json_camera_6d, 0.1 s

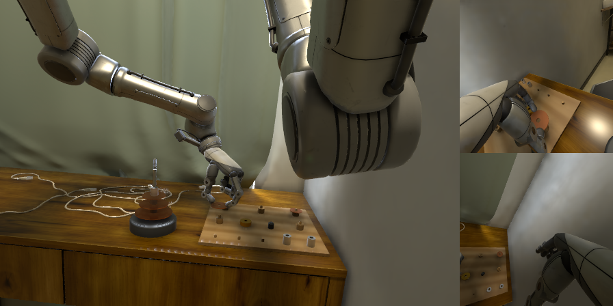R 183 -138 551, -7 98 18, 68 -8 72, 104, tips 9 -10 133, 25 112 135, 7 113 135, -11 113 131. L -24 132 731, -13 99 2, -88 -12 46, 22, tips 15 -22 123, 18 -74 124, 7 -47 71, -11 -45 62. Camera 323, 7 -98 -18
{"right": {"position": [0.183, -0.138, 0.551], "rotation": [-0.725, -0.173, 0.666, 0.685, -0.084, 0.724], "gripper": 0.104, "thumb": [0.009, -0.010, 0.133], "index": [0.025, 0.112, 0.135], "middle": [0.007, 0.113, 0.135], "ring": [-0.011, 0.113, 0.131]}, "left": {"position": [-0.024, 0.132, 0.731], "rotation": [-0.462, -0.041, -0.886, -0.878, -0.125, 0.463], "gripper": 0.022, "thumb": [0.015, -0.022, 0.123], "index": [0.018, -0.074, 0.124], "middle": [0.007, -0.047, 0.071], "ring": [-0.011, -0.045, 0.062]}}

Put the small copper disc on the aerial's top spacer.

{"right": {"position": [0.183, -0.138, 0.551], "rotation": [-0.725, -0.174, 0.666, 0.685, -0.085, 0.724], "gripper": 0.104, "thumb": [0.009, -0.010, 0.133], "index": [0.025, 0.112, 0.135], "middle": [0.007, 0.113, 0.135], "ring": [-0.011, 0.113, 0.131]}, "left": {"position": [-0.024, 0.130, 0.730], "rotation": [-0.462, -0.044, -0.886, -0.877, -0.124, 0.464], "gripper": 0.007, "thumb": [0.016, -0.032, 0.120], "index": [0.019, -0.065, 0.121], "middle": [0.007, -0.047, 0.069], "ring": [-0.011, -0.045, 0.061]}}
